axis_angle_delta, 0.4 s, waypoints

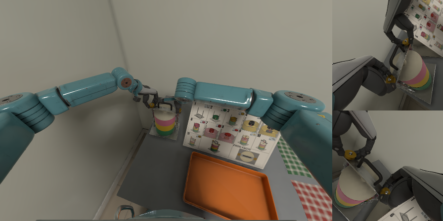R 548 -61 208, 0 0 -100, 99 -12 0, 19, tips 17 27 124, 21 60 125, 4 62 126. L 581 82 209, 1 0 -100, -69 73 0, 20, tips 17 -30 124, 21 -67 125, 4 -63 126. Base. Head 0 46. Camera 135 0 625, 69 0 -72, 0 -100 0

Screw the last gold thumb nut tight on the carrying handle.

right position: 0.1 0.0 0.0; rotation: -0.02 -0.13 -0.99 0.2; gripper: 0.5; thumb: 0.4 2.2 -0.7; index: -0.1 -1.1 -0.4; middle: 0.0 -0.9 -0.4
left position: -0.1 0.0 0.0; rotation: -0.01 0.09 -1.00 4.2; gripper: 0.5; thumb: -0.5 -1.8 -0.6; index: -0.1 2.0 -0.7; middle: 0.1 0.2 -0.1
base: 0.0 0.0 0.0
head: 0.1 0.0
